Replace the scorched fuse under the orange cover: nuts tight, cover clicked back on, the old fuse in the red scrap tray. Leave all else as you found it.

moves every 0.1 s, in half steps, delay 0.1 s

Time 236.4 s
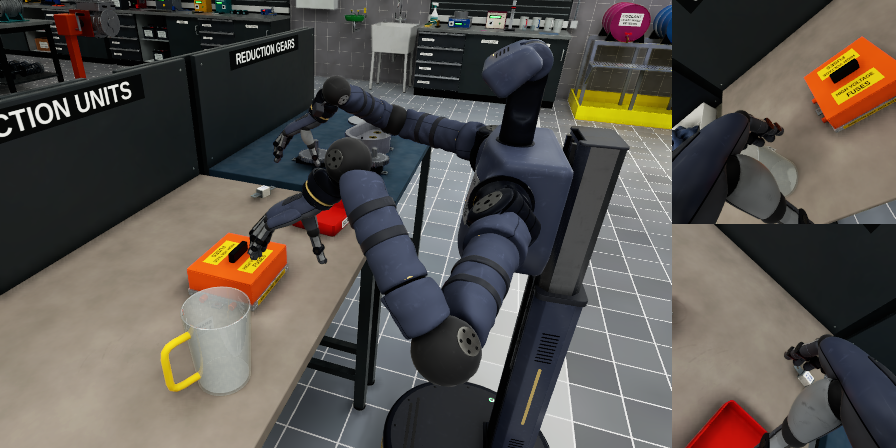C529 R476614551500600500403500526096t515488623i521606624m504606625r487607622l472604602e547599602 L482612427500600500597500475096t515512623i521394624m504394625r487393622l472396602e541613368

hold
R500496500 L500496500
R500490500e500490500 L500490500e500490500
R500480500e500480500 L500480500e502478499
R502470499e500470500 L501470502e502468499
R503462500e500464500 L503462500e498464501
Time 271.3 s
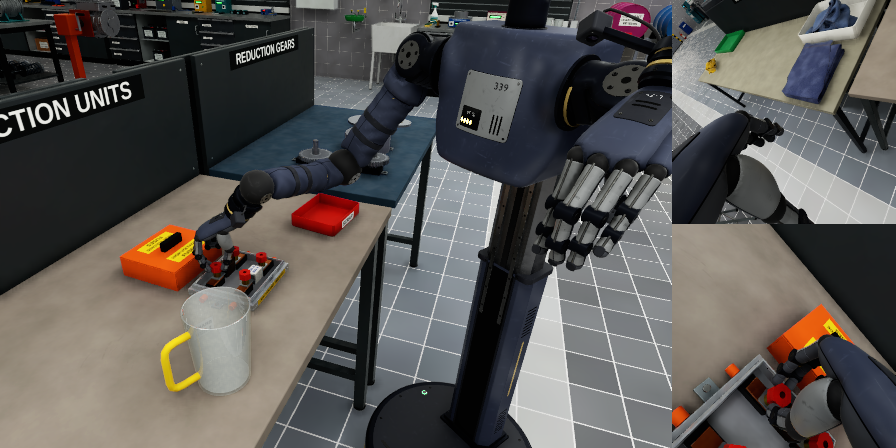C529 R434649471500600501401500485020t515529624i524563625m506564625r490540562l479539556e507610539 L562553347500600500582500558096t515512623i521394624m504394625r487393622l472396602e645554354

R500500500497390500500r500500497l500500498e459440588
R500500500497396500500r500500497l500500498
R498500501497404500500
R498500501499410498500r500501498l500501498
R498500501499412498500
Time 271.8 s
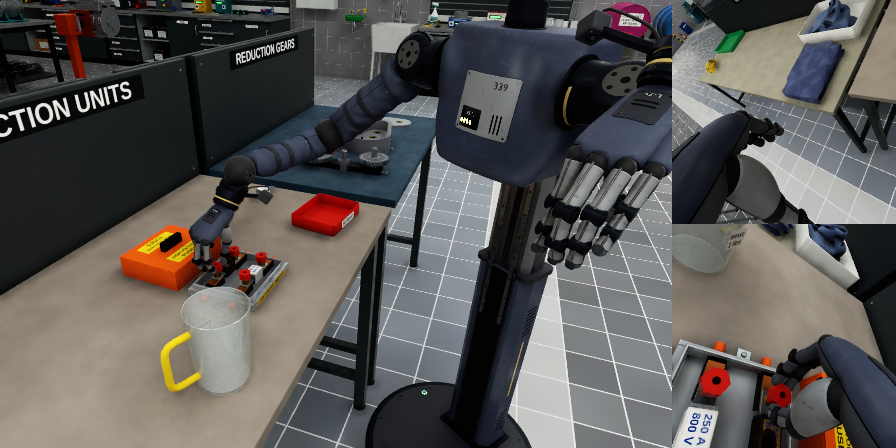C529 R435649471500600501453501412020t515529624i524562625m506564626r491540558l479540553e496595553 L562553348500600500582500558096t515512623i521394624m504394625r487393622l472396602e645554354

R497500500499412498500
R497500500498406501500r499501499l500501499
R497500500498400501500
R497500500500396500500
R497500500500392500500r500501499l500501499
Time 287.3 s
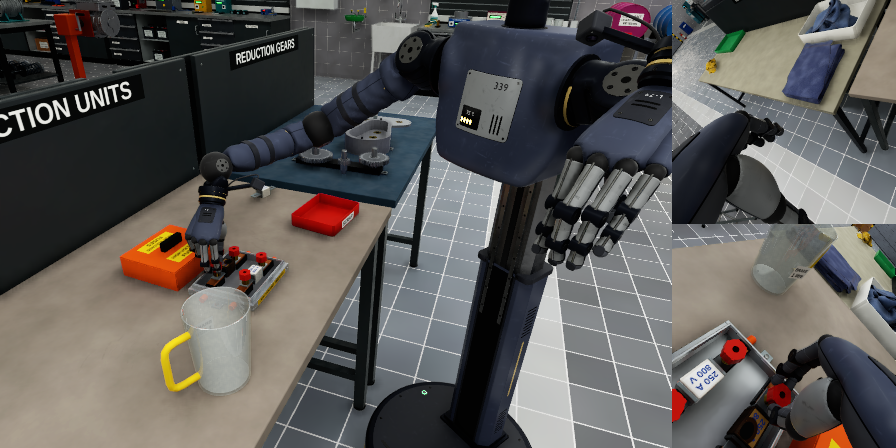C529 R435649472500600500508500400020t515529624i524562626m506564626r491541557l479540552e488591546 L562553347500600500582500558096t515512623i521394624m504394625r487393622l472396602e645553354

R497494500498394501500
R497494500500396500500
R499494498500414500500r500502499l500501499
R499494498500440500500
R499494498500468500500e484472456
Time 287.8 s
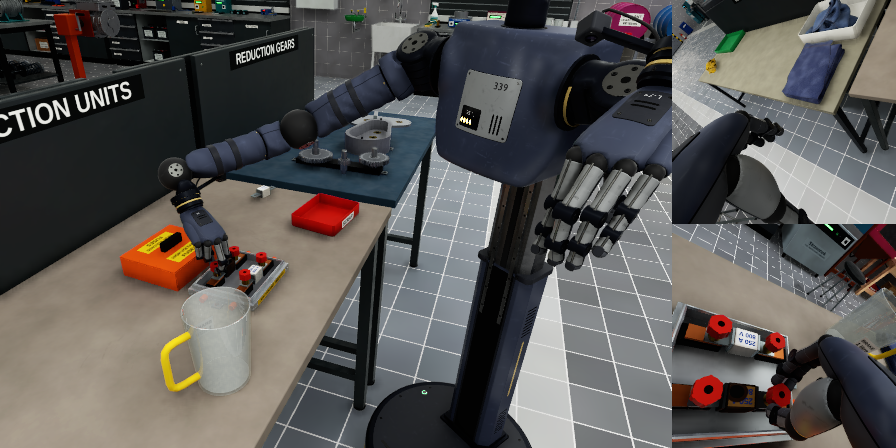C529 R435649472500600499578499437020t516529624i524563626m506564626r490543556l478542551e479583521 L561553347500600500582500558096t515512623i521394624m504394625r487393622l472396602e645553354

hold
hold
R499494498
Rt500512497i499495498m500493497
R499496498t500503499i500498499m500498499
R499500498t500499500i500501500m500501500
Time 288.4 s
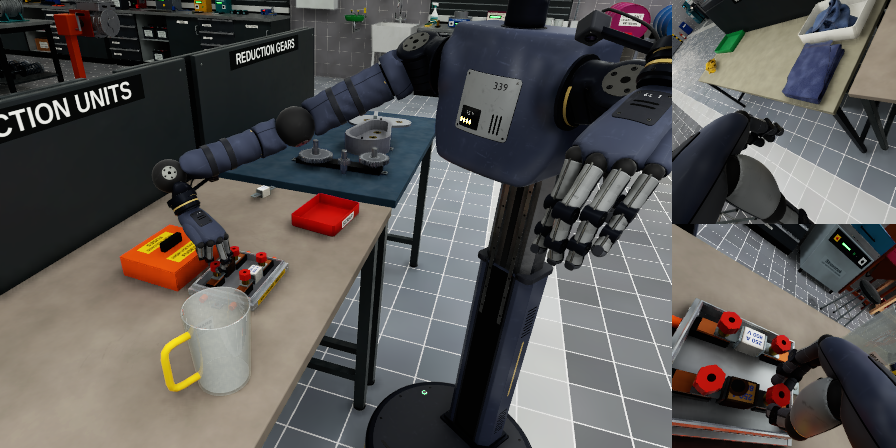C529 R434649472500600499581499441021t516528624i525563626m507565626r490543556l478542551e478581519 L561553347500600500582500558096t515512623i521394624m504394625r487393622l472396602e645553354

Rt500498500i500502500m500502500
R499500498500506500500t499497500i499503500m500503500
R500500500500524500500t499496500i499505500m500505500
R501502502502548499500t499496500i499507500r500499502l500499501
R501504504502578499500i500504500r500498506l501498505
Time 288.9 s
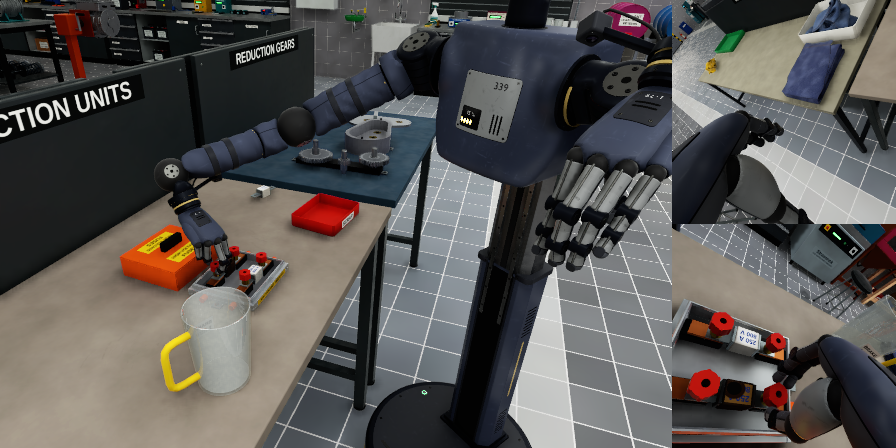C529 R434649471500600500569500428031t516523624i524569626m507570626r490543556l478542551e479584525 L561553347500600500582500558096t515512623i521394624m504394625r487393622l472396602e645553354

R501502504500598500500t499500500r500498504l500498504
R503498503500606500500t500501500i500499500m500500499r500498507l501498506
R503498500498604501500t500501500
R503500497498598501500r500499505l501499504e541516573
R502502496497590500500r500500502e543528545
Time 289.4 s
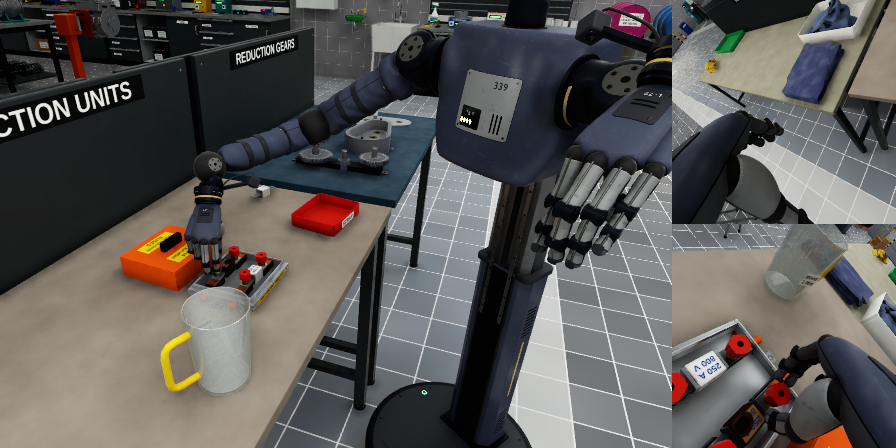C529 R434649472500600501484501401032t515523624i524570626m507570625r490540565l479539558e490591551 L562553348500600500582500558096t515512623i521394624m504394625r487393622l472396602e645553354

R500502497499588498500l500500501
R500502500500588500500e535532510
R500500500500590500500
R500500500500596500500
R500500500500606500500
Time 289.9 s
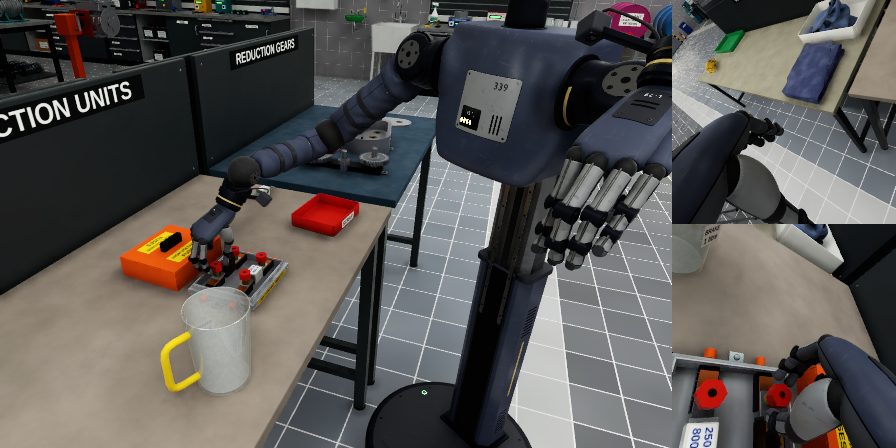C529 R434649471500600499417500444032t515523624i524570626m507570625r490540566l479539559e500601551 L562553348500600500582500558096t515512623i521394624m504394625r487393622l472396602e645554354

R500502500502610499500
R500502500502610499500
R499500498503610500500
R502502499503612497500
R502502499503612497500
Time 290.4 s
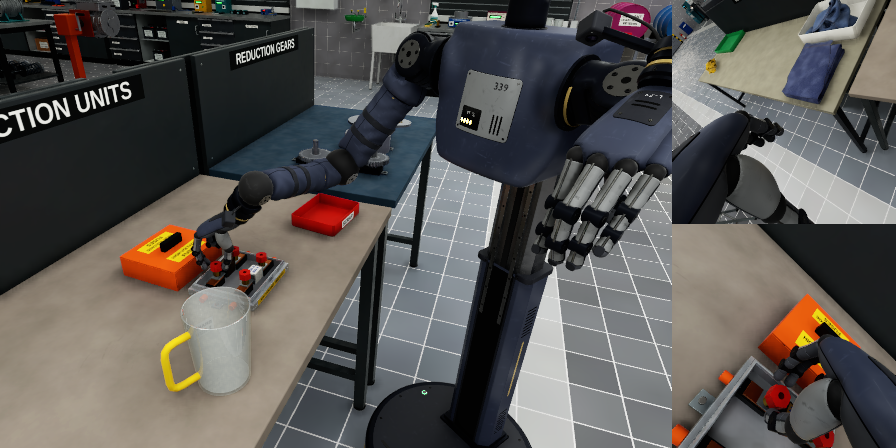C529 R434649472500600498409500541032t515523624i524570626m507570625r490540566l479539559e507612525 L562553347500600500582500558096t515512623i521394624m504394625r487393622l472396602e645554354

R502502499503606497500t500504500i500495500m500496500
R503500497502586499500t500505500i500494500
R503500497502560499500t500505500i500494500m500495500
R503500500503512497500t500505500i500494500m500495500e492492488
R501500502502466499500t500502500i500494500m499500500
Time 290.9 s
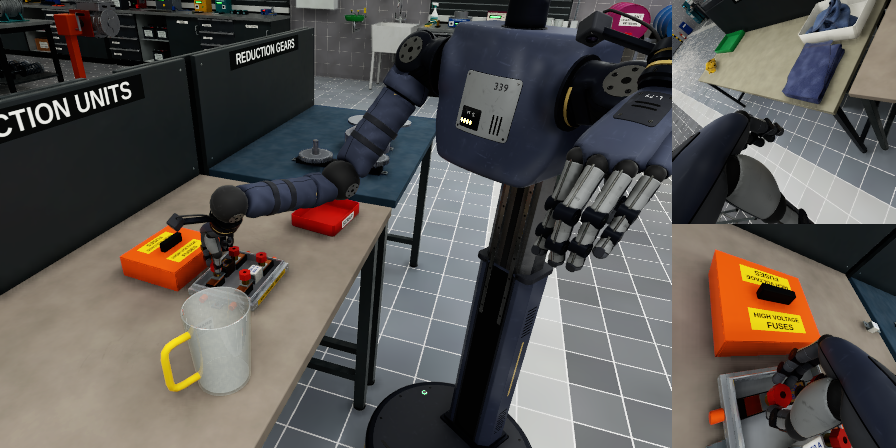C529 R434649471500600500450500586023t515528625i524564626m507567626r490540566l479539559e505609506 L561553347500600500582500558096t515512623i521394624m504394625r487393622l472396602e645554354

R501500502500426500500t500503499i499497499m500498499
R503500500500402500500t501511497i499496498m500496498r500501498l500501498e510516604
R503500500500392500500t501518495i498493497m500493498r500500497l501500497
R501500502500390500500i499492497m499493497l501501497
R501498502500390500500t501518495i499491497m499492497r500500497l501501497
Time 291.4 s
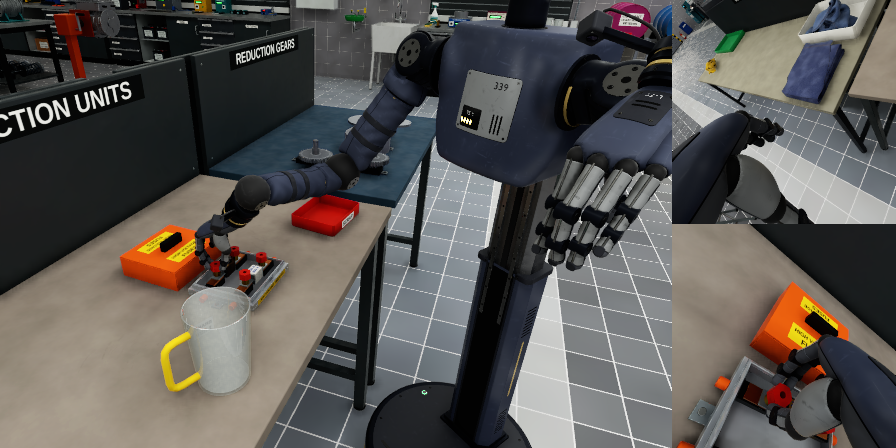C529 R434649471500600500404500529020t516529624i524563626m506565625r490540563l479539557e506612525 L562553347500600500582500558096t515512623i521394624m504394625r487393622l472396602e645553354

R500498503500390500500r500500497e477458609
R500498503499390498500t500517495l500500498
R498498501497392500500r500500497l500500498
R498498501497400500500
R498496501497408500500r500501497l500501498
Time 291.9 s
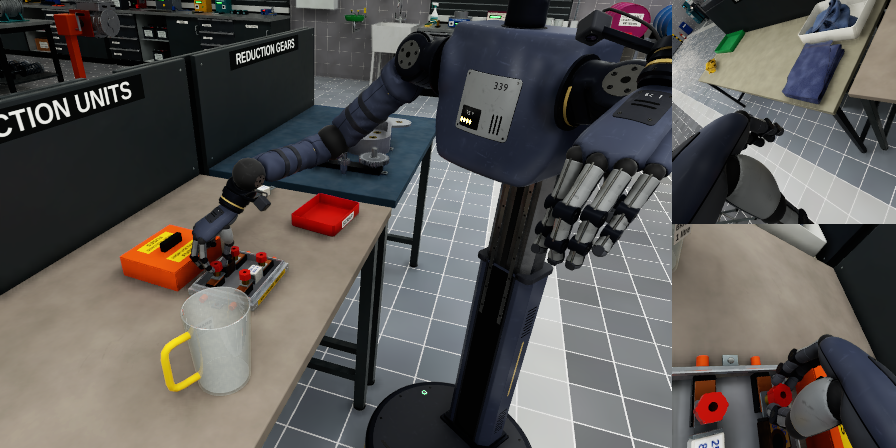C529 R435649471500600501429501429020t515529624i524562625m506565625r491540559l479540553e498598553 L562553348500600500582500558096t515512623i521394624m504394625r487393622l472396602e645553354

R496496501499412498500
R496496501499416498500
R496496501497416500500r499501499l500501499
R496496501497408500500
R496496498498400501500
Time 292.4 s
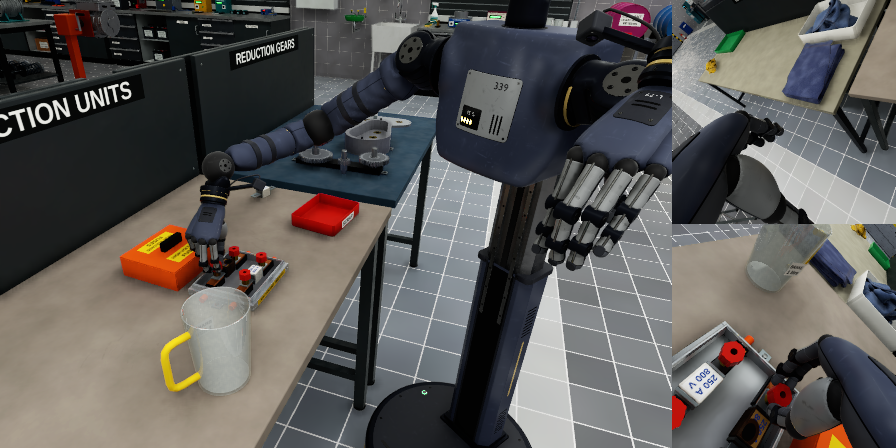C529 R435649472500600501502501400020t515529624i524562625m506565625r490542557l478542552e489591547 L562553347500600500582500558096t515512623i521394624m504394625r487393622l472396602e645553354

R496494498498394501500r500501499l500500499
R496494498499392498500
R497494497499408498500
R497494497500430500500
R497494497500460500500e482468445
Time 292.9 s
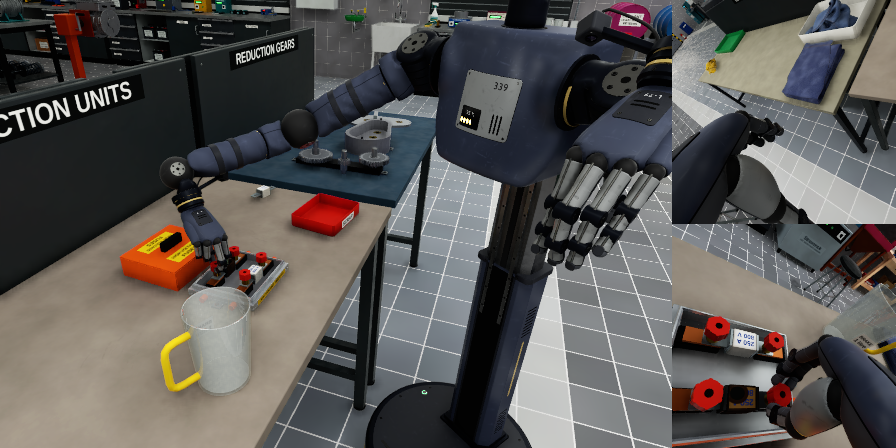C529 R435649472500600500577500436020t516529624i525563625m506565625r490542556l478542551e479583522 L561553347500600500582500558096t515512623i521394624m504394625r487393622l472396602e645553354

R497492497500484500500
hold
R499494496
Rt499514496i498492498m500493498r500501500
R499496496t500506498i499497499m500497499
R499498496t500499500i500501500m500501500r500499500
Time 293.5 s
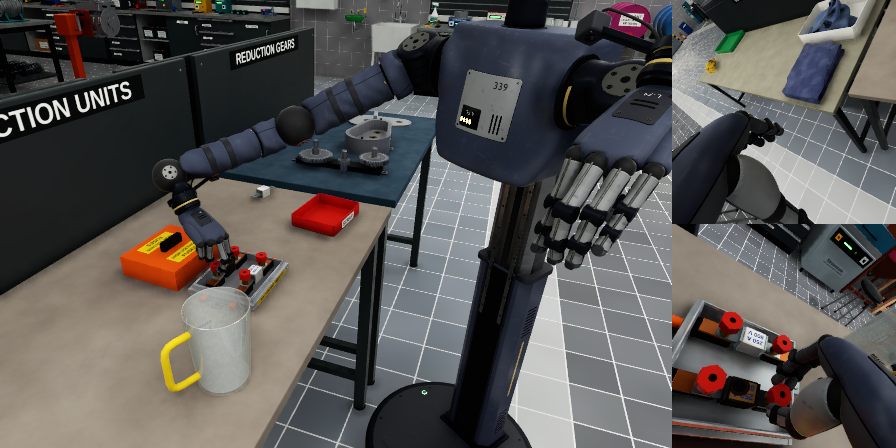C529 R435649472500600500581500441020t516529624i524563626m506565625r490543556l478542551e478581519 L561553348500600500582500558096t515512623i521394624m504394625r487393622l472396602e645553354

R499500496t500498500i500502500m500502500r500499500
R497500497500502500500t500498500i500503500m500503500
R497500497500518500500t500497500i500504500m500504500
R499500498500542500500t499496500i500506500r500499504l500499503
R501500502499572498500
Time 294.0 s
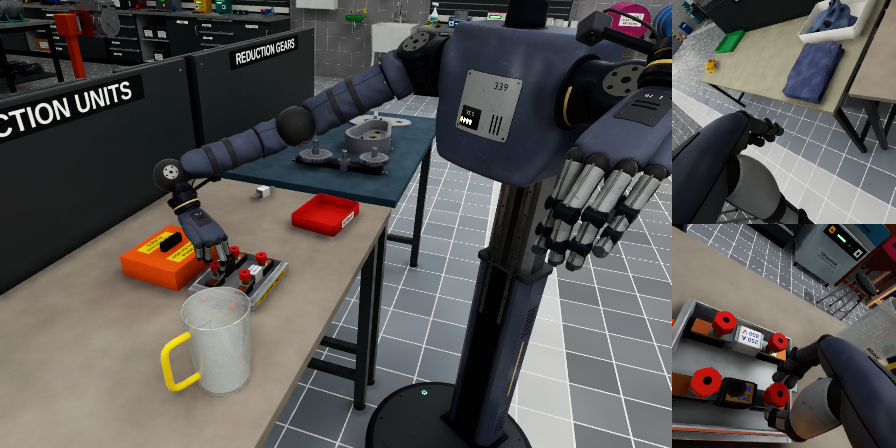C529 R434649471500600500572501430029t516525625i524568626m506570625r490542557l478541551e479583524 L561553347500600500582500558096t515512623i521394624m504394625r487393622l472396602e645553354

R503500503499596498500i499502500r500497504l501498506
R501498504500604500500t499500500r500499505l500499504
R501498502500602500500l500500503e539512601
R502500499498598501500r500501503l500500502
R503502497497594500500r500500502e545526553
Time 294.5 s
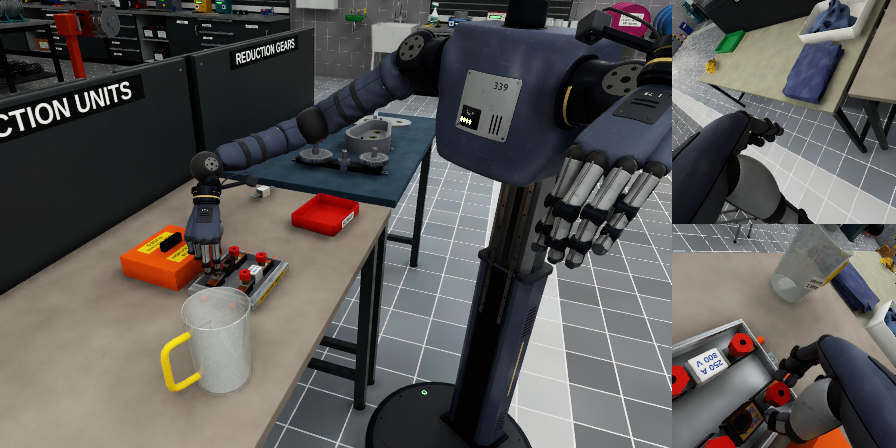C529 R434649472500600501490501401032t515523625i524570626m506570625r490540564l478540557e489589551 L562553348500600500582500558096t515512623i521394624m504394625r487393622l472396602e645554354

R502500496497594500500r500500502e561558519
R502500499500594500500l501500501e561568498
R498500501500594500500t500502500i500498500m501499500l501500502
R498502501500584500500t500506500i500494500m501495500
R498502501500568500500
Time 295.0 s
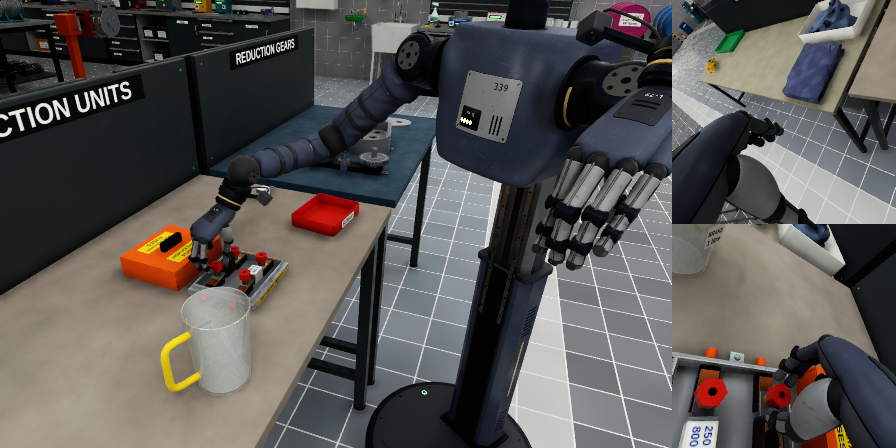C529 R434648471500600499420500440028t515525625i523568626m507569625r490540566l479539560e502603550 L562553347500600500582500558096t515512623i521394624m504394625r487393622l472396602e645554354

R500502500503528500500t500505500i500494500m500495500
R500502500503480500500t501500500i500494500m500495500
R500502500502440499500t501502500i500498500m499500500
R500500500502418499500t501509498i500497499m499498499r500500499l500500499
R501500502500410500500t501517496i499495498m500495498r500500497l500500497
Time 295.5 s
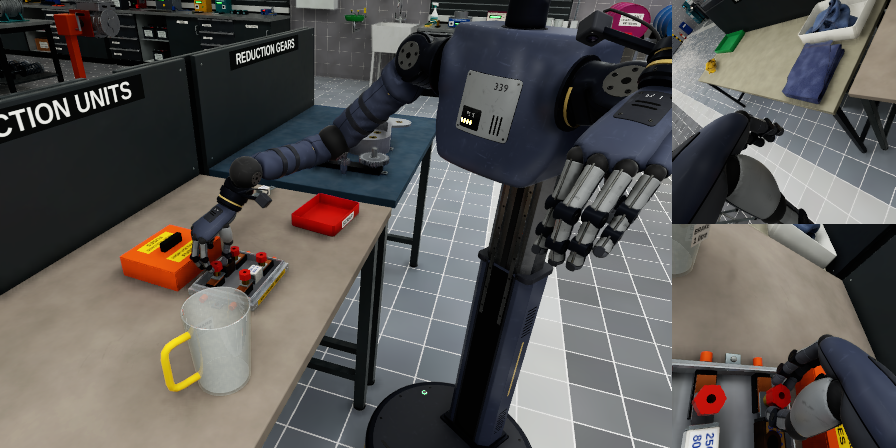C529 R434648471500600501436500423023t515527625i524563626m506565625r490540566l479539560e498599553 L561553347500600500582500558096t515512623i521394624m504394625r487393622l472396602e645554354

R500500503499408498500t501520494i499492497m500493497
R498498501499410498500t501518494r500500497
R499498498500404500500t500518495i498489497m500491497r500500497l501500498
R499496498500396500500l501501498
R499496498499390498500r500500497l501501498
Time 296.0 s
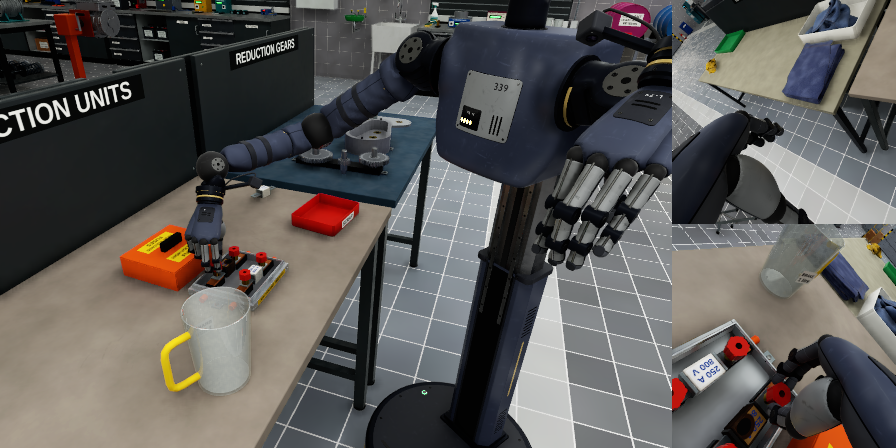C529 R434648472500600501517501401020t515529625i524563626m507565625r490540561l479540556e488591543 L562553347500600500582500558096t515512623i521394624m504394625r487393622l472396602e645554354

R499496498499388498500r500500497l500500498
R500496497500404500500
R500496497500426500500r500501497l500500498
R502496499502454499500
hold
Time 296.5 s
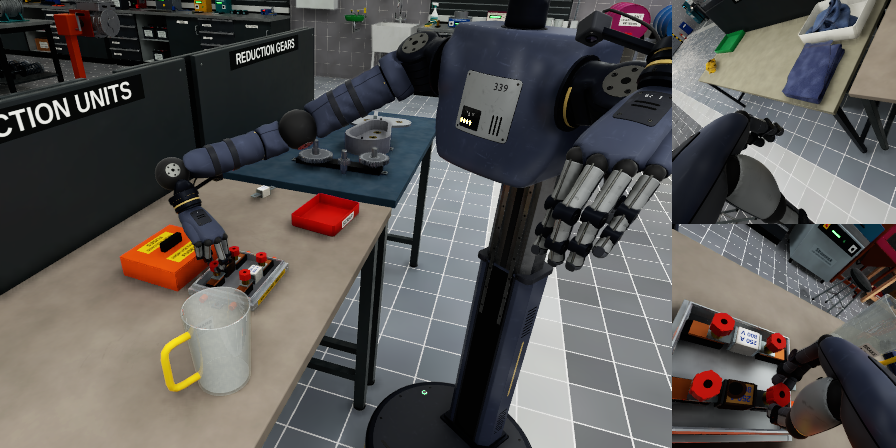C529 R434648471500600500580500440020t515529625i524563626m507565625r491541557l479540553e478582519 L562553347500600500582500558096t515512623i521394624m504394625r487393622l472396602e645554354

Rt501518494r499501499l500501498
hold
hold
R500492500500504500500r500502499e498494513
R500480500500510500500
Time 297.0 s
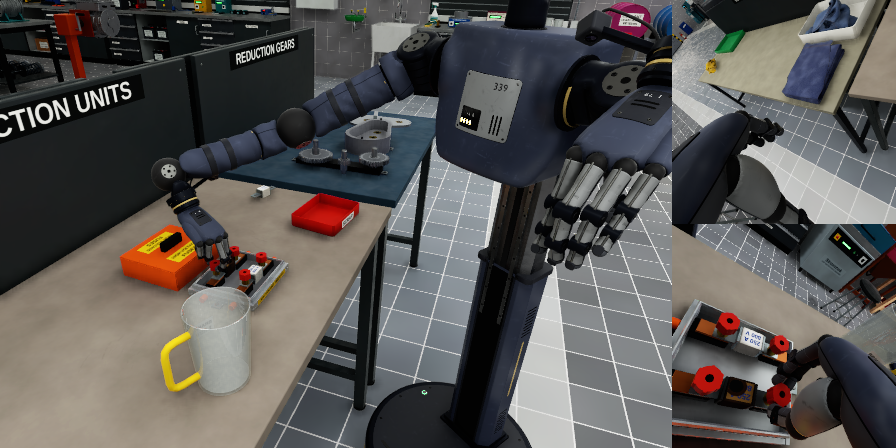C529 R434647471500600500580500440020t514529624i524563626m507565625r490542556l478541551e478582519 L561553347500600500582500558096t515512623i521394624m504394625r487393622l472396602e645554354

R507464499500528500500
R517452496500552500500
R536460490500566500500
R561480482500570500500
R577494473499574498500
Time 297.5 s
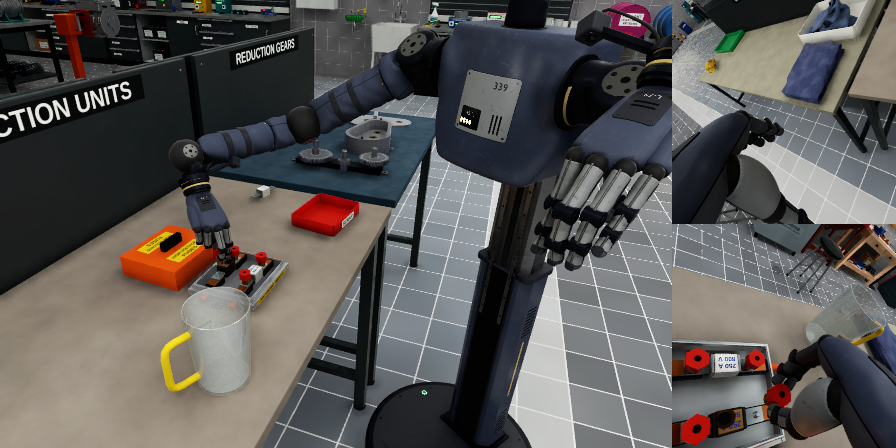C529 R442639469500600501545501411020t514529624i524563626m507565625r490543556l478541551e484587542 L561553348500600500582500558096t515512623i521394624m504394625r487393622l472396602e645554354

R588498467499578498500
R594500462499582498500e562538563
R598500461497582500500e582572528
R592500463497584500500e595592498
R573512472500584500500e592586479
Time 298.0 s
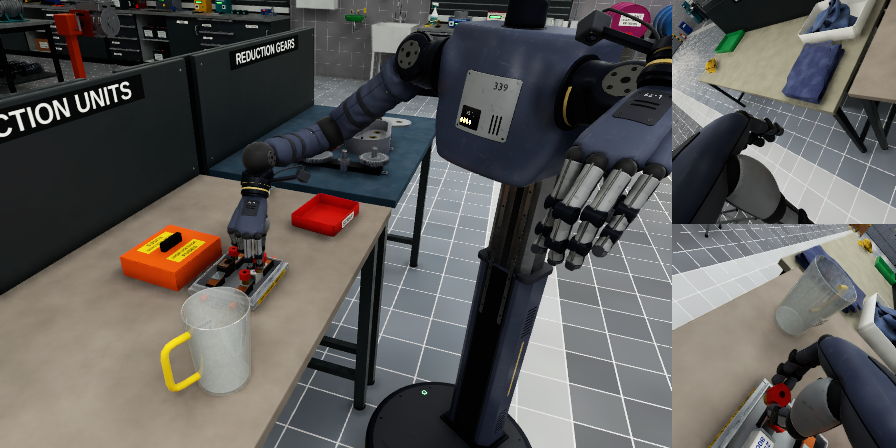C529 R466639460500600500473500404020t514529624i524563626m507565625r490543556l478541551e503602555 L561553347500600500582500558096t515512623i521394624m504394625r487393622l472396602e645554354

R553530479500580500500e588574464
R531550487500574500500e584562460
R512564495500566500500e577552458
R502562499500554500500
R499552498503542500500
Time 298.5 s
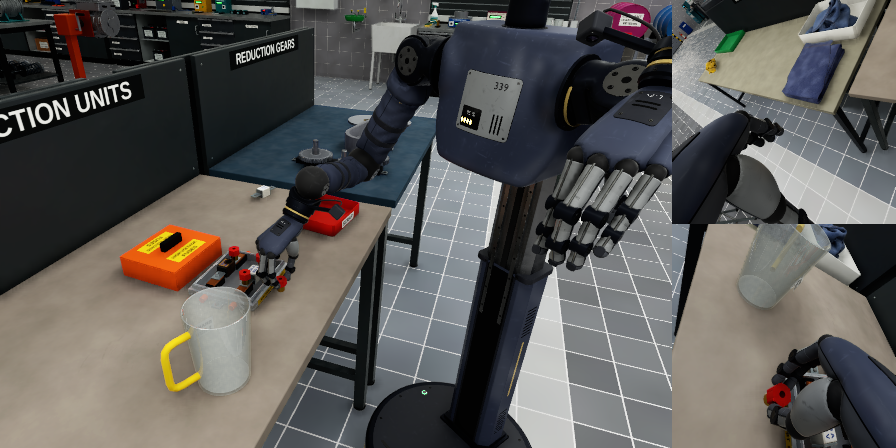C529 R473651457500600499421500439020t514529624i524563626m507565625r490543556l478541551e524617545 L562553347500600500582500558096t515512623i521394624m504394625r487393622l472396602e645553354

R499538498503524500500
R502526499t501513496i499493497m499493497
R501514502t500505499i500497499m500498499
R500506500t500499500i500501500m500501500
R498502501t500498500i500503500m501503500
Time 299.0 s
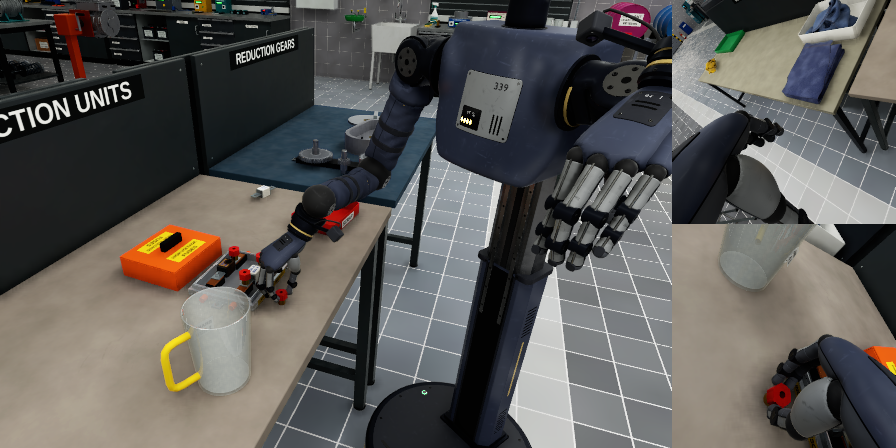C529 R473657457500600500415500448022t514527625i524564626m507565625r490543556l478541551e529619542 L561553347500600500582500558096t515512623i521394624m504394625r487393622l472396602e645553354

Rt500497500i499504500m500503500
Rt500496500i500504500m500504500
Rt500496500i500506500m500505500r500498504l500500503
Rt501497500m500503500l500499503
Rr500498507l501498506
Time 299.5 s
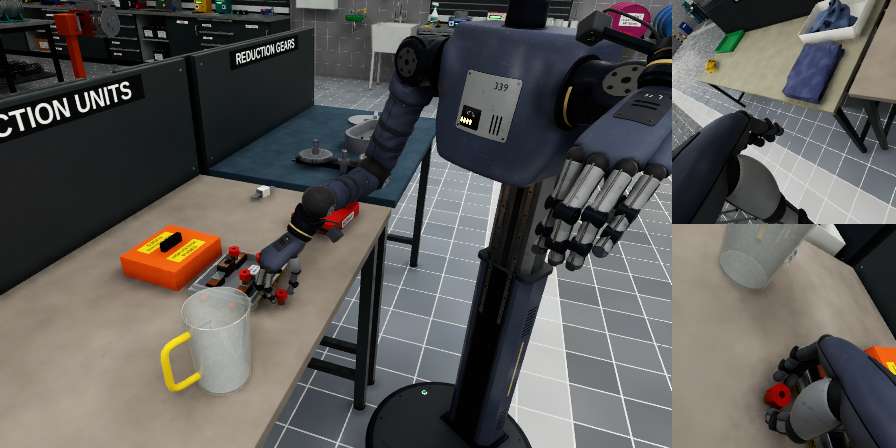C529 R473658457500600500415500448033t514523625i524571626m507571625r490541559l478541553e528619542 L561553347500600500582500558096t515512623i521394624m504394625r487393622l472396602e645553354

R500490500l500499504
R500476500500502500500r500500504l500500503
R500454500500520500500r500500502l500500502
R498434501500548500500r500500502
R489430512500572500500r500500502
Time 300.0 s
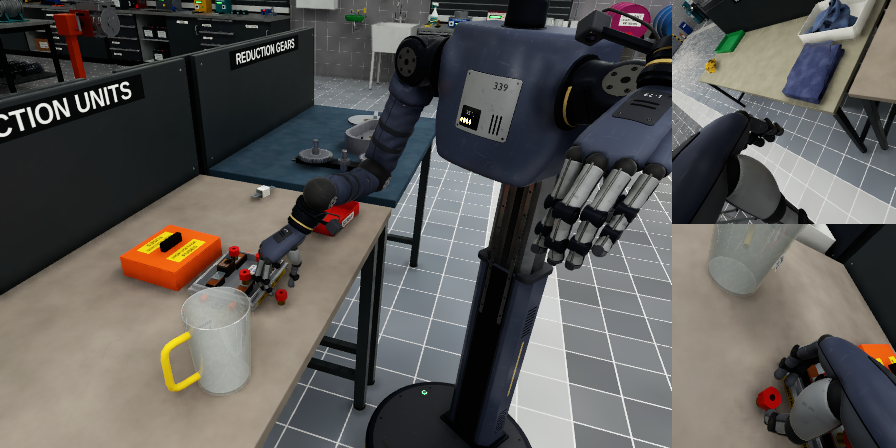C529 R473649457500600500407500462035t515522625i524572625m507571625r490541564l478540558e530621537 L561553348500600500582500558096t515512623i521394624m504394625r487393622l472396602e645553354

R472444529500588500500l500500501e502510425
R451464550500594500500e478500443
R432484568502596499500e473494450
R424496578502594499500l501500501e475492445
R423500579502594499500e469490442
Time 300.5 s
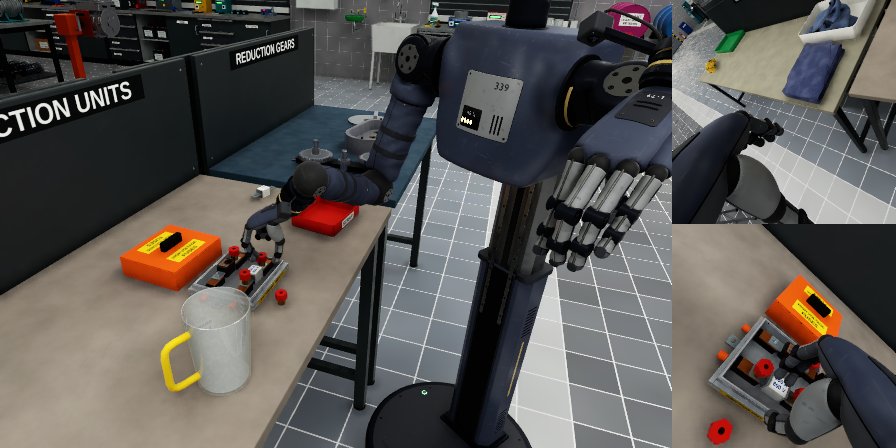C529 R459640471500600499410501544035t515522625i524572625m507571625r490541566l478539559e527621521 L561553347500600500582500558096t515512623i521394624m504394625r487393622l472396602e645553354

R426500576500594500500e459484443
R428500572501590502500e452476447
R438500563503576500500e454474452
R455500546502556499500e468480456
R474500528500534500500e483488467
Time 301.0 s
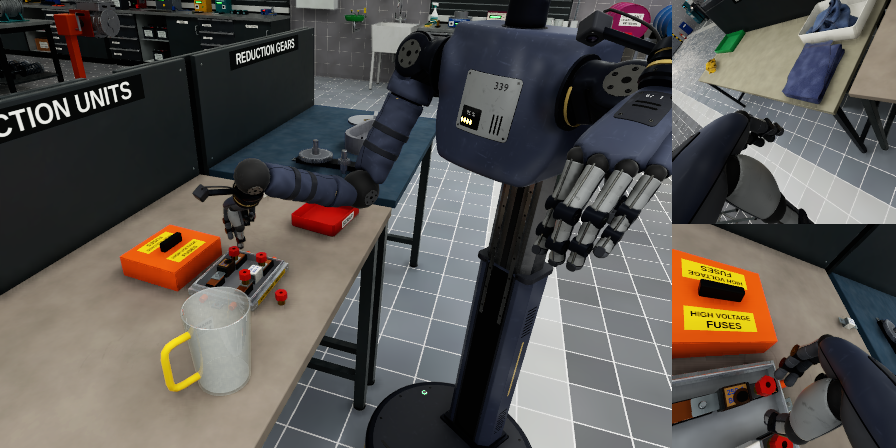C529 R443640488501600499462501592035t515522625i524572625m507571625r490541566l479539560e516616508 L561553347500600500582500558096t515512623i521394624m504394625r487393622l472396602e645553354

R489500512e494494484
hold
hold
hold
R500514500
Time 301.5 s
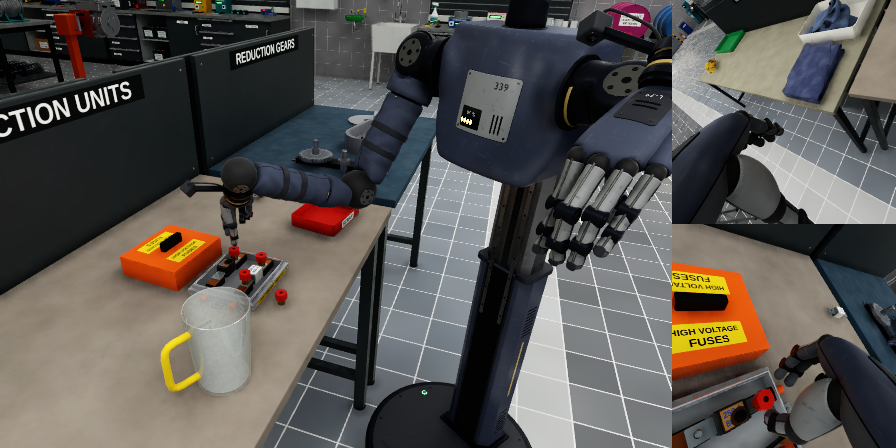C529 R441640490500600499468501595035t515522625i524572625m507571625r490541566l479539560e516615506 L562553347500600500582500558096t515512623i521394624m504394625r487393622l472396602e645553354

R500528500501500502500
R501536502
R501534502t500505500i500495500m500496500
R501530502t500506500m500495500
R500522500i500494500m500495500
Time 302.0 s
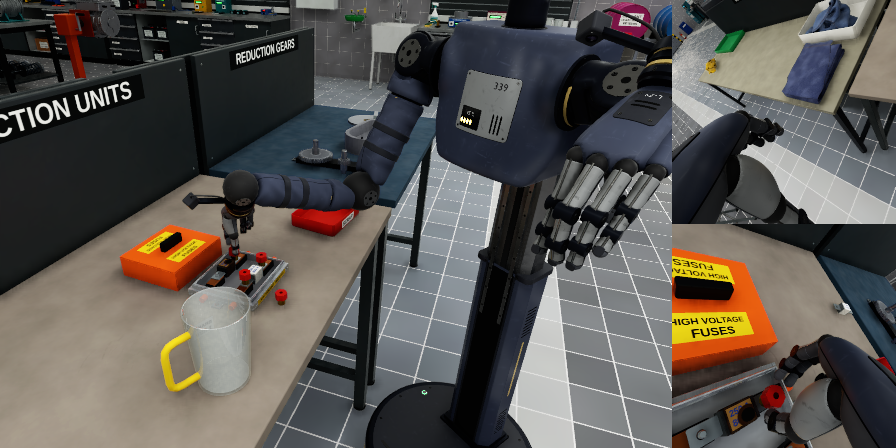C529 R441648490499600500468500595028t515526625i524568626m507568625r490541566l479539560e518617506 L562553347500600500582500558096t515512623i521394624m504394625r487393622l472396602e645553354

Rt500505500i500494500m500495500
R500504500500496500500t500500499i500494500m500495500
R500500500500478500500t500501500i500499500m500499500
R502500499502454499500t501513497i499494498m499495498r500500499l500500499
R500502500500424500500t502525492i498489496m499490495r500500497l500500497e523520580
